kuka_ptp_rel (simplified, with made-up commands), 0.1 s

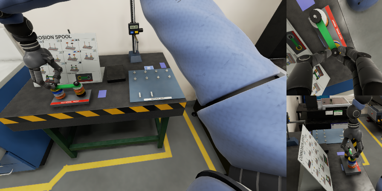R joints 117 -1 -111 81 -73 30 37, 784 194 126, 0 1 -100, -71 71 0, 16, tips 0 -20 175, 15 20 178, -15 18 178. Torso joints 511. Base. Camera 134 -33 531, 67 -27 -69, -38 -93 0

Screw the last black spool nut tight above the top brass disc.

PTP_REL {A1 -1.19, A2 0.35, A3 1.74, A4 -0.50, A5 -1.73, A6 -0.96, A7 9.87}
GRIP(1.5)
